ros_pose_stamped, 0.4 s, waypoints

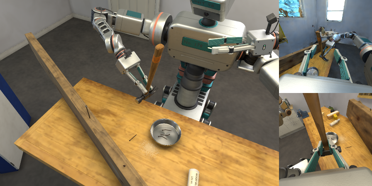R 544 -147 204, 30 81 -51, 94 -35 -1, 22. L 439 80 439, 33 -92 -19, -94 -30 -19, 72. Camera 1112 94 825, -62 -30 -73, -45 89 1
right_pose: {position: {x: 0.5440, y: -0.1465, z: 0.2042}, orientation: {x: -0.715, y: -0.493, z: -0.405, w: 0.287}}
right_gripper: {position: 0.0216}
left_pose: {position: {x: 0.4393, y: 0.0799, z: 0.4395}, orientation: {x: 0.586, y: -0.502, z: 0.554, w: 0.314}}
left_gripper: {position: 0.0719}

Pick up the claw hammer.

right_pose: {position: {x: 0.5443, y: -0.1126, z: 0.2096}, orientation: {x: -0.540, y: -0.627, z: -0.362, w: 0.429}}
right_gripper: {position: 0.0004}
left_pose: {position: {x: 0.4821, y: 0.0240, z: 0.4453}, orientation: {x: 0.582, y: -0.430, z: 0.581, w: 0.371}}
